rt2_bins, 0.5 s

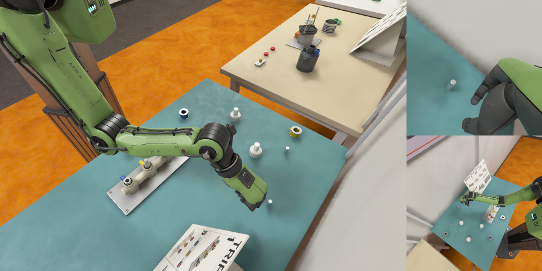R 598 -279 69, 0 0 -100, 93 -36 0, 13, tips 15 27 124, 15 67 126, 7 43 74, -10 40 66. Base. Camera 558 -538 641, -18 61 -77, 97 24 -4

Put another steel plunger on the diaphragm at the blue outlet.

0 128 128 128 128 128 128 222 128 128 128 128 128 128 128 128 128 128 128 128 176 129 133
